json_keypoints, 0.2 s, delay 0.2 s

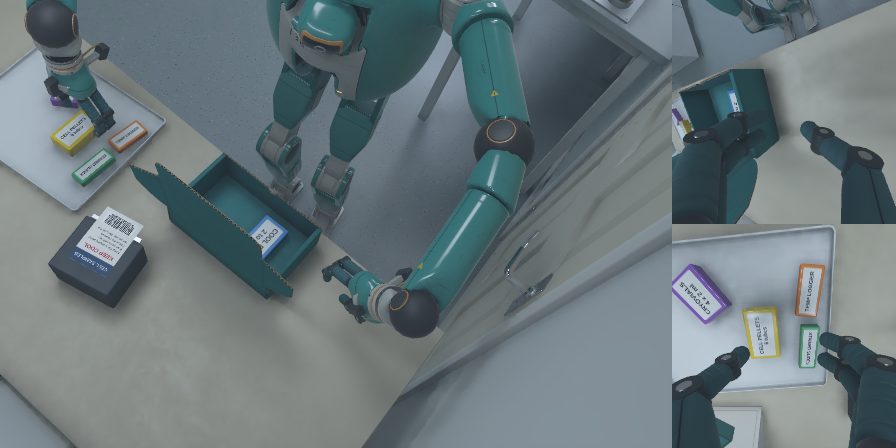R 520 -287 959, 1 0 -100, 9 100 1, 70, tips 0 -44 145, 12 44 147, -12 43 146. L 553 291 957, -23 -49 -84, 36 76 -54, 34, tips 0 26 146, 12 -25 146, -12 -25 147. Base. Camera 949 311 1963, -44 -8 -89, -48 86 17
{"right": {"points": [518.9, -287.1, 1078.5, 515.4, -331.6, 958.3, 524.0, -241.5, 958.8], "thumb": [0.0, -44.2, 145.2], "index": [11.5, 43.7, 146.5], "middle": [-11.5, 43.0, 146.5]}, "left": {"points": [580.3, 349.9, 1057.8, 563.0, 311.8, 942.2, 543.5, 271.0, 971.0], "thumb": [0.0, 25.8, 146.0], "index": [11.5, -25.2, 146.2], "middle": [-11.5, -24.9, 146.7]}, "base": [0.0, 0.0, 0.000]}

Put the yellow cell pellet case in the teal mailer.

{"right": {"points": [524.9, -316.8, 1077.2, 521.5, -362.0, 957.2, 529.9, -272.0, 957.2], "thumb": [0.0, -44.8, 145.2], "index": [11.5, 43.4, 146.5], "middle": [-11.5, 43.3, 146.5]}, "left": {"points": [580.5, 350.2, 1058.3, 563.2, 312.0, 942.8, 543.7, 271.3, 971.5], "thumb": [0.0, 26.1, 145.7], "index": [11.5, -25.5, 146.8], "middle": [-11.5, -24.8, 146.4]}, "base": [0.0, 0.1, 0.000]}
